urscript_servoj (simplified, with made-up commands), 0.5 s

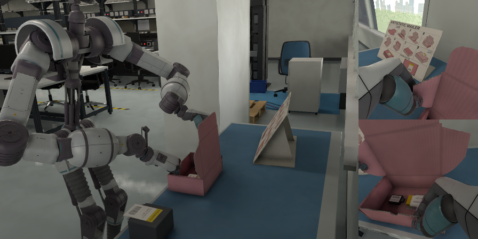R joints 48 53 -77 115 24 -35 94, 522 -46 63, -11 63 -77, 99 1 -13, 0, tips 23 49 153, 26 65 154, 9 56 79. L joints 56 49 -78 123 1 -88 144, 614 158 157, 52 -32 -79, -55 -84 -2, 0, tips 22 -57 150, 24 -75 154, 9 -55 79. Torso joints 548. Base. Camera 1155 -1194 714, -44 85 -30, 90 44 -6
right: servoj([0.8418, 0.9192, -1.3353, 2.0120, 0.4212, -0.6079, 1.6335])
right: rq_move(255)
right: set_thumb([0.023, 0.049, 0.153])
right: set_index([0.026, 0.065, 0.154])
right: set_middle([0.009, 0.056, 0.079])
left: servoj([0.9725, 0.8577, -1.3693, 2.1503, 0.0139, -1.5383, 2.5218])
left: rq_move(255)
left: set_thumb([0.022, -0.057, 0.150])
left: set_index([0.024, -0.075, 0.154])
left: set_middle([0.009, -0.055, 0.079])
set_torso([0.548])
set_base([0.000, 0.000, 0.0000])

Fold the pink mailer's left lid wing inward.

right: servoj([0.8401, 0.9120, -1.3410, 1.9989, 0.4198, -0.6069, 1.6283])
right: set_thumb([0.025, 0.076, 0.141])
right: set_index([0.030, 0.039, 0.142])
left: servoj([0.9950, 0.8347, -1.4048, 2.1791, 0.0252, -1.5042, 2.4848])
left: set_thumb([0.022, -0.054, 0.150])
left: set_index([0.025, -0.078, 0.153])
set_base([0.000, 0.000, 0.0003])
